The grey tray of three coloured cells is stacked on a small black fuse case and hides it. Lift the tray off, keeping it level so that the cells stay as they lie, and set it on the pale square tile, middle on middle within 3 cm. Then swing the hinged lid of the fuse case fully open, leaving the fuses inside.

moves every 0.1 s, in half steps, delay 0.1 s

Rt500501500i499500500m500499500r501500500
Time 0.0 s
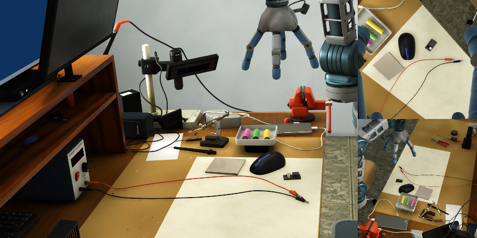C520 R559609645500600500476500403160t500407658i593500658m500593658r407500658e608561696

R496512516t500512500i488500500m500488500r512500500
R486530540
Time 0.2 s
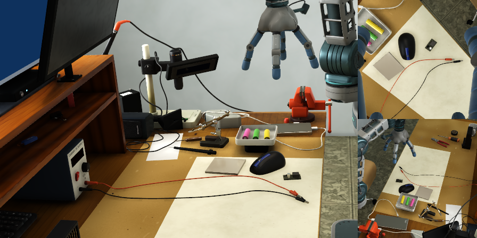C520 R559610646500600500476500403160t500410658i590500658m500590658r410500658e608560697

R479548563t500511499i489500499m500489499r511500499
R474558576t500503500i495500501m500495501r505500501
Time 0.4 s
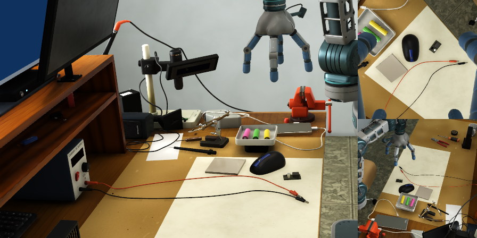C520 R556616655500600500476500403141t500420657i581500658m500581658r419500658e609560701

R475564578t500516502i475500503m500475503r525500503
R474568578t500507501i490500501m500490501r510500501
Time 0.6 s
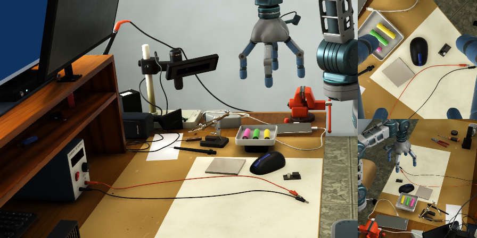C520 R553624663500600500476500403124t500427659i570500660m500570660r430500660e610560707

R475572574t500516501i477500501m500477501r523500501
R476574572t500492498i511500497m500511497r488500497
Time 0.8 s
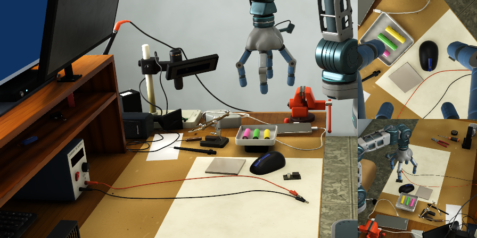C520 R551630669500600500476500403115t500431659i565500660m500565660r435500660e610560711

R480576567
R481580564
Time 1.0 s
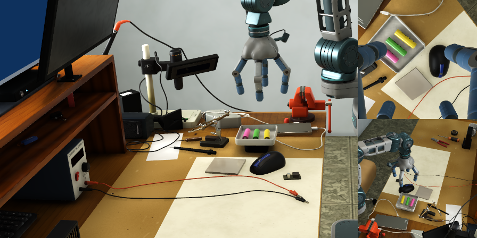C520 R549638677500600500476500403126t500425658i571500659m500571659r428500659e609560714

R482586555
R484592545t500499500
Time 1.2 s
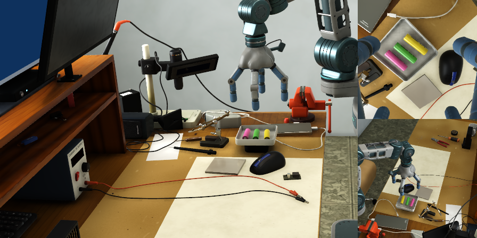C520 R547650684501600500476500403136t500422657i577500657m500577657r422500657e607560716

R489586532r499500500
R495570519i501500500m500501500
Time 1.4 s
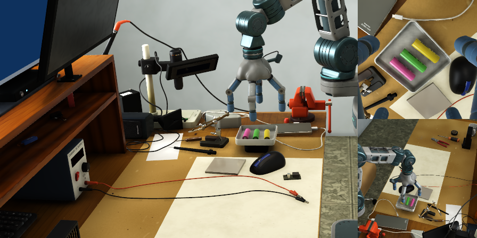C520 R546657687501600500476500403137t500421657i577500657m500577657r422500657e604561716

R497544507
R499518502
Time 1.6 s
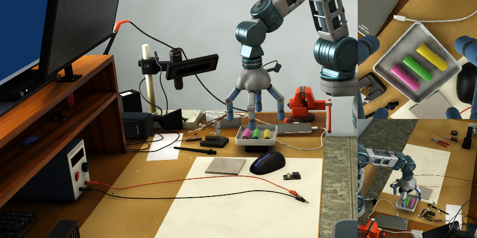C520 R545663688500600500476500403137t500421657i578500657m500578657r421500657e601561715

hold
hold
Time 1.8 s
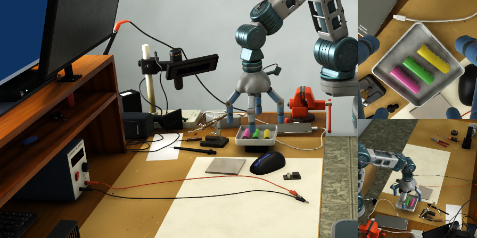C520 R545663688500600500476500403138t500421657i578500657m500578657r421500657e601561715

hold
R500504500t500501500i499500500m500499500r501500500
R503520499r502500500
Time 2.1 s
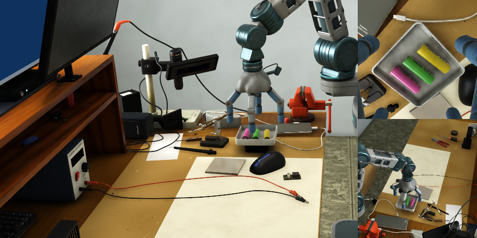C520 R545663688500600500476500403138t500421657i578500657m500578657r421500657e601562715

R504538500
R503544499t500501500
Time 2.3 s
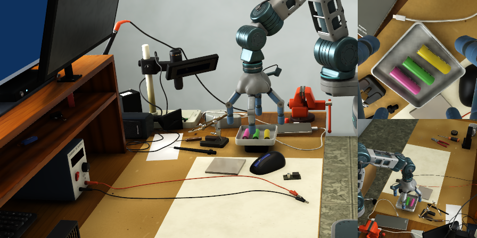C520 R546667688500600500476500403136t500422657i578500657m500578657r422500657e600562714

R500542500i499500500m500499500
R500532500t500505501i493500501m500493501r507500501
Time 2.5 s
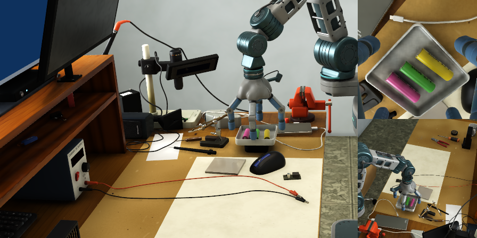C520 R546671688500600500476500403136t500423657i577500657m500577657r423500657e597563713

R500522500t500501500i499500500m500499500r501500500
R502510501t500506501i491500501m500491501r509500501
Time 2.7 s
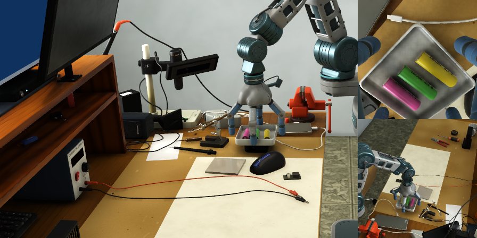C520 R546675688500600500476500403130t500425658i574500658m500574658r426500658e596564712

Rt500500499i501500500m500501500r499500500
R500500500i501500500m500501500
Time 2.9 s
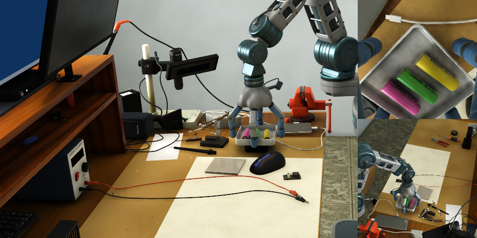C520 R546675688500600500476500403126t500427658i572500658m500572658r428500658e596564712

Rt500504499i497500499m500497499r503500499
Rt500506500i497500499m500497499r503500499
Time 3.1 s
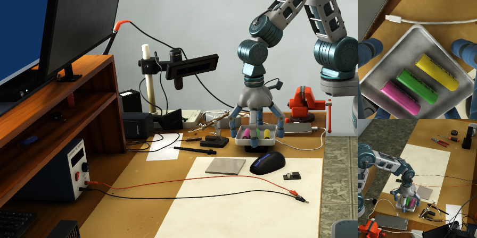C520 R546675688500600500476500403128t500426657i573500658m500573658r426500658e595564712

Rt500507501i496500500m500496500r504500500
Rt500506501i495500500m500495500r505500500
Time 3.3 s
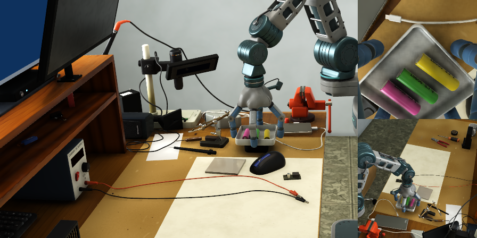C520 R546675687500600500476500403120t500431657i570500657m500570657r430500657e595564712

Rt500506500i495500500m500495500r505500500
Rt500499500i495500500m500499500r500500499
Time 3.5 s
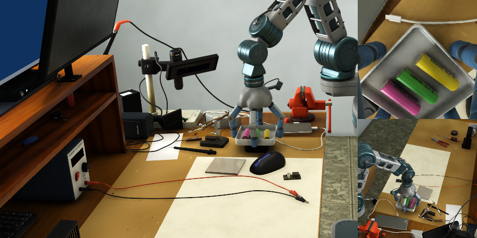C520 R546675688500600500476500403117t500433658i568500657m500569657r431500657e595564712

Rt500502500m500495500r504500500
Rt500508500i488500500m500487500r513500500
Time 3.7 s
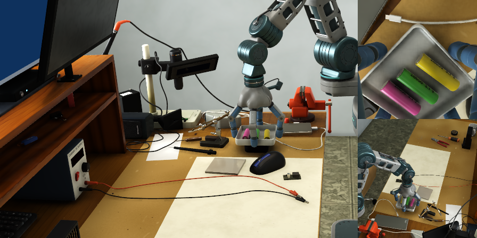C520 R546675687500600500476500403118t500432657i567500657m500569657r431500657e595564712

Rt500514500i481500500m500479500r521500500
Rt500514500i479500500m500478500r522500500
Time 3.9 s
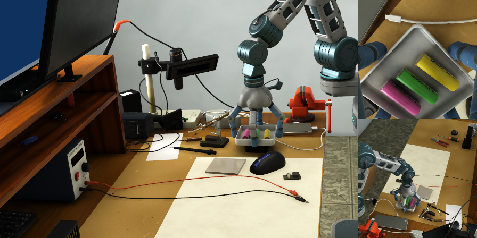C520 R546675687500600500476500403115t500434657i567500657m500568657r432500657e595564712

Ri480500499
hold
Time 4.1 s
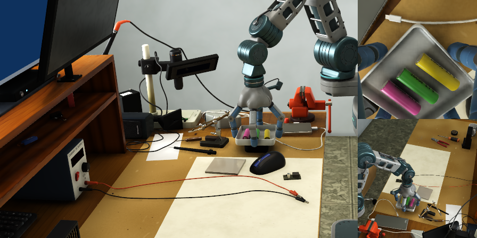C520 R546675687500600500476500403114t500434658i566500658m500568657r433500657e595564712

hold
R500490500500500496500m500479499
